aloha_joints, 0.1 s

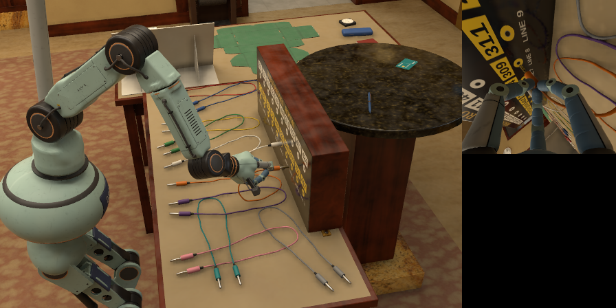R joints 33 38 109 99 55 83, 557 -149 104, 73 45 -52, -69 49 -54, 6, tips 0 -17 146, 8 1 144, -8 1 144. Torso joints 278. Base. Camera 280 -1403 1085, 11 80 -58, 98 -17 -4
[0.577, 0.656, 1.904, 1.721, 0.954, 1.455, 0.04, 0.000, -0.017, 0.146, 0.008, 0.001, 0.144, -0.008, 0.001, 0.144, 0.278, 0.000, 0.000, 0.000]

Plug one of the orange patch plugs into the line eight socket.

[0.568, 0.665, 1.880, 1.717, 0.947, 1.472, 0.02, 0.000, -0.017, 0.146, -0.006, -0.002, 0.137, 0.006, -0.001, 0.137, 0.278, 0.000, 0.000, 0.000]
